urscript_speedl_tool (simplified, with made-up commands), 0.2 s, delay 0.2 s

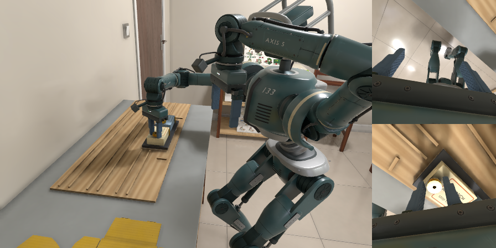R -117 484 908, 0 100 -1, -73 0 69, 35. L 105 252 594, 0 100 0, -27 0 96, 110. Base. Camera 560, 1 43 90, 100 -2 0

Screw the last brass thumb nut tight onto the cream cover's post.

right: speedl(in_tool([0.000, 0.000, 0.000, 0.01, 0.00, 0.13]), a=5)
right: rq_move(255)
left: speedl(in_tool([0.000, 0.000, 0.000, 0.00, 0.00, 0.00]), a=5)
left: rq_move(0)
set_base([0.000, 0.000, 0.00])
